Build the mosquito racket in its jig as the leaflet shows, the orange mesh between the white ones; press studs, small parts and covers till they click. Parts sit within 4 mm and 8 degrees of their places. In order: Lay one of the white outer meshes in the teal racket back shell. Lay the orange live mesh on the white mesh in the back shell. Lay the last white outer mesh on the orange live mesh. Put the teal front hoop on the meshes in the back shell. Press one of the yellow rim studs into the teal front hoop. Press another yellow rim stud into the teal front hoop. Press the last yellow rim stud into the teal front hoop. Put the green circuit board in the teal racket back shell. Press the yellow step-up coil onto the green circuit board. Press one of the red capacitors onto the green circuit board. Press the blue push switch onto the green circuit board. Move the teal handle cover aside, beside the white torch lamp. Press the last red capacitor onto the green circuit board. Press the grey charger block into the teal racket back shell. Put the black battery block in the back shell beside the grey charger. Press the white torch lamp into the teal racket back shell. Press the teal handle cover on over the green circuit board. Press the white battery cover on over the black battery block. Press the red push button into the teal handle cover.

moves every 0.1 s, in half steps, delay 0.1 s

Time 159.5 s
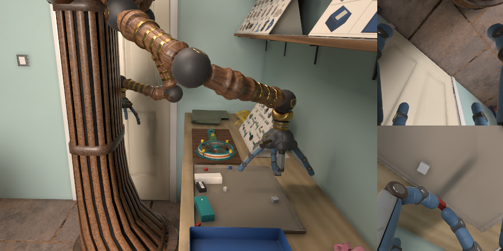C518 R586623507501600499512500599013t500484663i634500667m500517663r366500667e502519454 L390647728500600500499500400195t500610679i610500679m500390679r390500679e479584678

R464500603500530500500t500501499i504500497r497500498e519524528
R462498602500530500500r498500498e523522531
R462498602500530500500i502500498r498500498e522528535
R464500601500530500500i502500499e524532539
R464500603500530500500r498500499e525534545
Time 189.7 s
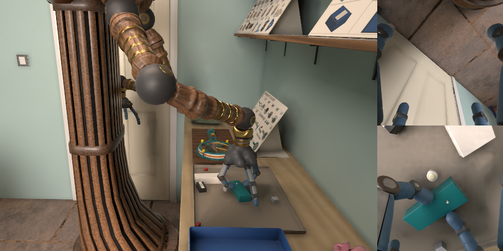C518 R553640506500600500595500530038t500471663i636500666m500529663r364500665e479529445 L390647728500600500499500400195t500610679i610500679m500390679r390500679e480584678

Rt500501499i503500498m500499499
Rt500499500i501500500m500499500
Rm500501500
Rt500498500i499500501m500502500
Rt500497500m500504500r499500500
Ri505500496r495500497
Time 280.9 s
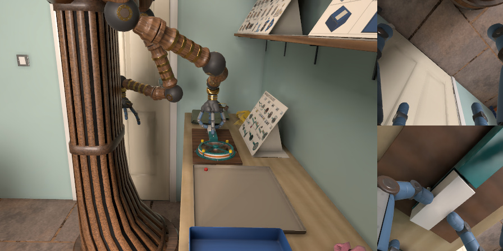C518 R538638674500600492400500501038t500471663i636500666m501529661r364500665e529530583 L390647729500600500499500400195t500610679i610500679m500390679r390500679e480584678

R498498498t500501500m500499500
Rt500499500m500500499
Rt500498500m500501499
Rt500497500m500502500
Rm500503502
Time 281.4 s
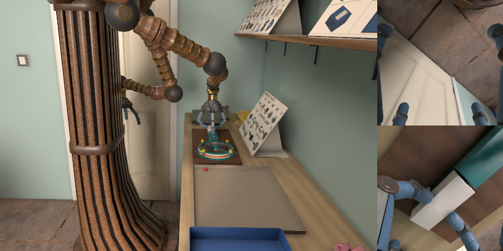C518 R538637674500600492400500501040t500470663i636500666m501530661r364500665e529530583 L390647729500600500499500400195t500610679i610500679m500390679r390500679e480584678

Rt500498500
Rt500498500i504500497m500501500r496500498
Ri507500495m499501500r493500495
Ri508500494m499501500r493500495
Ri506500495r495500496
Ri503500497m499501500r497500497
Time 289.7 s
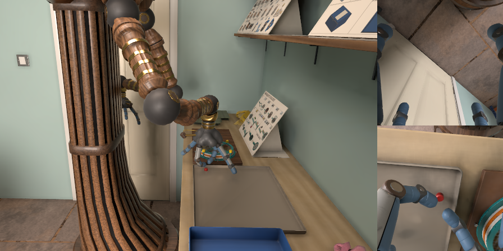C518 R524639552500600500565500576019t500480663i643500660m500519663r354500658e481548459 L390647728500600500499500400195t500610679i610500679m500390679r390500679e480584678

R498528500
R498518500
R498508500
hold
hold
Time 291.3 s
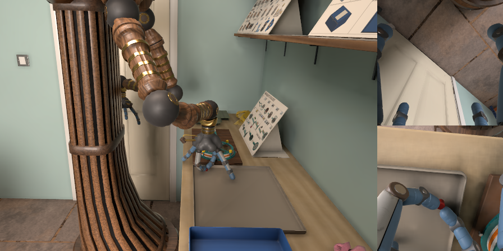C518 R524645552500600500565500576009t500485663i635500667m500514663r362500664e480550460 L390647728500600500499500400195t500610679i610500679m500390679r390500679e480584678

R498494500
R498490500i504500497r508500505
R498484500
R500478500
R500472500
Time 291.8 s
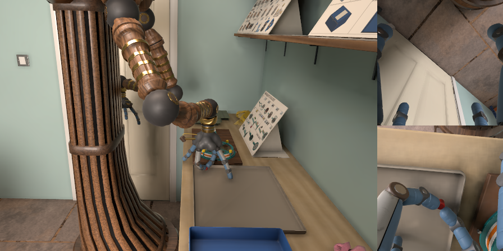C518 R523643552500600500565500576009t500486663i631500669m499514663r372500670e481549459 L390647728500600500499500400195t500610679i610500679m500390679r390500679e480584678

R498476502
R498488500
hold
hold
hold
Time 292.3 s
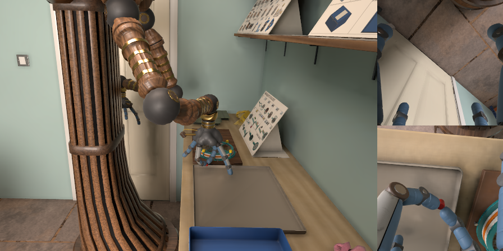C518 R524639552500600500565500576009t500486663i632500669m499514663r373500671e481548459 L390647728500600500499500400195t500610679i610500679m500390679r390500679e480584678

hold
hold
R498500502
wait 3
R498472502
R499444510m501497498r499500500
R506440537
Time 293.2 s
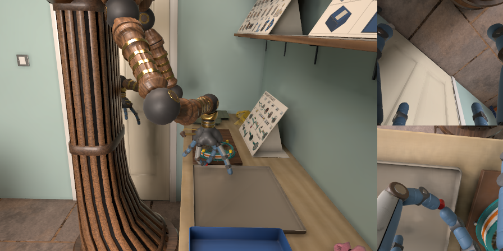C518 R524636552500600500565500576009t500486663i632500669m499514663r373500671e481547458 L390647728500600500499500400195t500610679i610500679m500390679r390500679e480584678

R510452568i505500497r498500499
R514472590t500502499m501497498
R515490600r498500499
R515498600i501500499r498500499e560532587
R515498600i498500501e557528587
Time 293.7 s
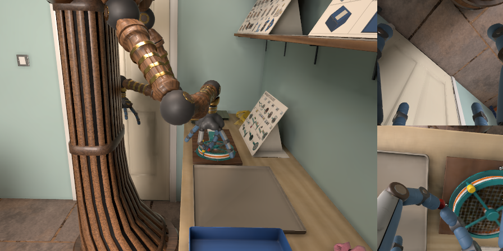C518 R527626570500600500565500576009t500486663i635500666m500514663r371500670e494553472 L390647728500600500499500400195t500610679i610500679m500390679r390500679e480584678

R515498600r499500499e550526590
R515498598i497500502e544522592
R515498598e542516591
R515500600e540512591
R515500598e538508591
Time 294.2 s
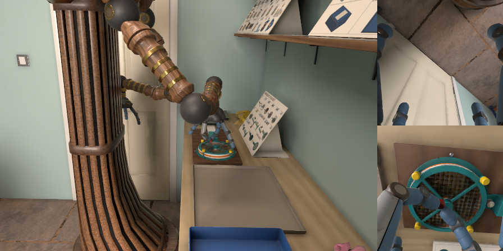C518 R531626598499600499565501576009t500486663i633500668m500514663r369500669e508559497 L390647728500600500499500400195t500610679i610500679m500390679r390500679e480584678

R515498598e534502590
R515498598e532496592
R515500596e530492590
R516508588e523492583
R513516576e516494572
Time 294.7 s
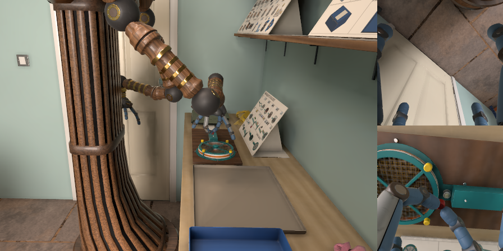C518 R536626626499600499565502576009t500486663i632500668m500514663r369500669e518559524 L390647729500600500499500400195t500610679i610500679m500390679r390500679e480584678

R509524547e505498543
R504528519
R500518500
hold
hold
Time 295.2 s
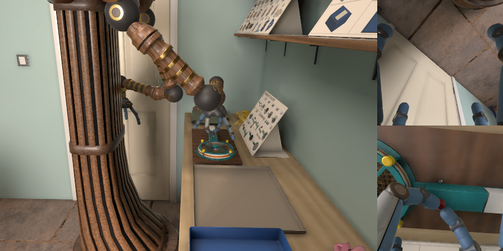C518 R538632637499600499565501576009t500486663i632500668m500514663r369500669e519559535 L390647729500600500499500400195t500610679i610500679m500390679r390500679e480584678

hold
R502502500
R504506498
R502506498
R498506498
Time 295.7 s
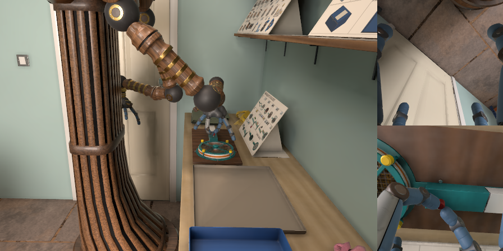C518 R539633637500600500565500576009t500486663i632500668m500514663r369500669e519559535 L390647729500600500499500400195t500610679i610500679m500390679r390500679e480584678

R498506498
R498506498
R498506498
R498508498
hold
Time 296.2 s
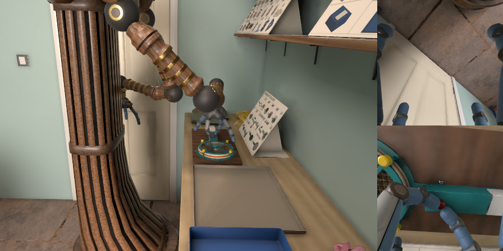C518 R539635637500600500565500576009t500486663i632500668m500514663r369500669e519559535 L390647729500600500499500400195t500610679i610500679m500390679r390500679e480584678

hold
Rt500502499m500498499
Rt500501500m500499500
Rt500499500m500501500
Rt500498500m500502500
Rt500497500m500503500
Rt500497501m500504501
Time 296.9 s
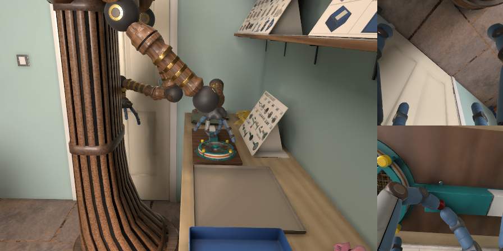C518 R539636637500600500565500576010t500485662i632500668m500515662r369500669e519560535 L390647729500600500499500400195t500610679i610500679m500390679r390500679e480584678

Rt500497501
hold
R498496498i503500498m500501500r497500498
R498482498i508500494m500501500r491500494
R498464498i511500492r489500492
R498442498i510500492r490500492
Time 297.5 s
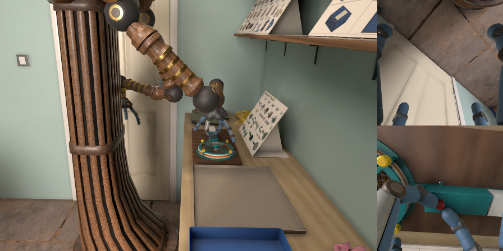C518 R539635637500600500565500576018t500481663i635500667m500518663r366500667e519559535 L390647729500600500499500400195t500610679i610500679m500390679r390500679e480584678

R496424496r494500494e523476497
R490412483i503500497r496500496e522474484
R482412466t500497500i502500498m500503500r497500498e515480472
R472424446t500492500m500508500e507486455
R464438431t500487500m500514500e521466436
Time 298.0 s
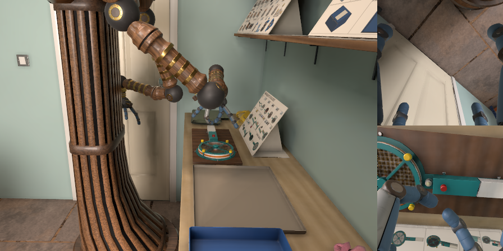C518 R537614634500600500565499576019t500480663i645500659m500519663r355500658e523554530 L390647729500600500499500400195t500610679i610500679m500390679r390500679e480584678

R459446421t500486504m500517506e535438423
R459452417t500486509m500514509e535428419
R457456419t500491507m500509507e523438424
R457458421t500496504e514442427
R464462431t500496503e513440439
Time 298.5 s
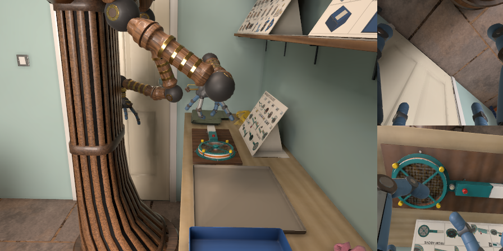C518 R527599613501600501565498576058t500461670i645500658m500539670r354500658e529541509 L390647728500600500499500400195t500610679i610500679m500390679r390500679e479584678

R472472446t500499500e505458454
R483486470t500500499
R493496489t500502498
hold
hold
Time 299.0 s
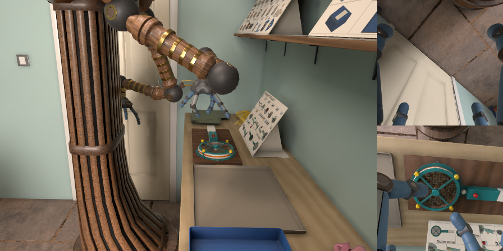C518 R521593602500600501565499576060t500460671i645500658m500540671r354500658e530533499 L390647728500600500499500400195t500610679i610500679m500390679r390500679e479584678

hold
hold
hold
hold
hold
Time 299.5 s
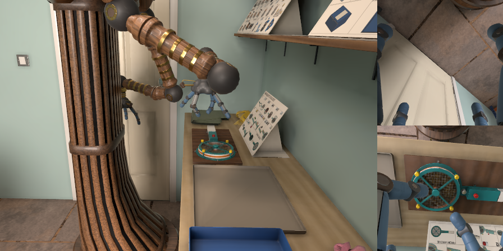C518 R521593602500600500565500576060t500460671i645500658m500540671r354500658e530533499 L390647729500600500499500400195t500610679i610500679m500390679r390500679e479584678

hold
hold
hold
hold
hold
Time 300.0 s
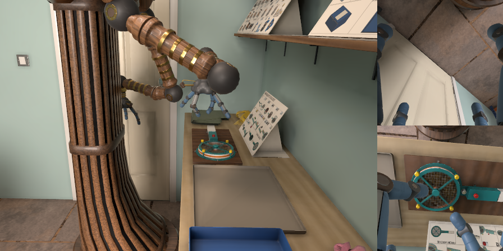C518 R521593602500600500565500576060t500460671i645500658m500540671r354500658e530533499 L390647729500600500499500400195t500610679i610500679m500390679r390500679e480584678

done
